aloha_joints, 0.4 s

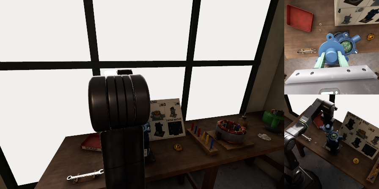R joints -11 17 67 0 96 3, 504 16 1036, 0 -1 -100, 14 -99 1, 40. Torso joints 264. Base. Camera -76 -9 1350, 95 -9 -30, -10 -100 0
[-0.188, 0.291, 1.172, -0.007, 1.680, 0.045, 0.36, 0.264, 0.000, 0.000, 0.000]

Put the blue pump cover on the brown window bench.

[-0.387, 0.317, 1.296, -0.002, 1.530, 0.244, 0.27, 0.264, 0.000, 0.000, 0.000]
